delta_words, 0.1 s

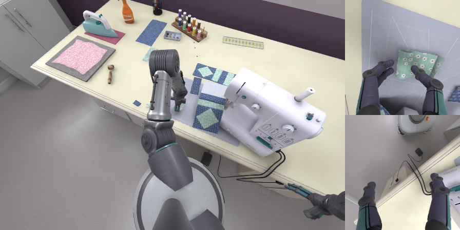R 426 546 -58, 0 100 0, -44 0 90, 83, tips 0 -50 96, 8 49 97, -8 49 97. L 33 719 390, 0 100 0, 25 0 97, 26, tips 0 19 96, 8 -19 97, -8 -18 97. Camera 1519, 0 90 43, 100 0 0

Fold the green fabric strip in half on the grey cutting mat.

R right 0 L left 1 up 9 near 6 open 1t500500500i500500500m500499500
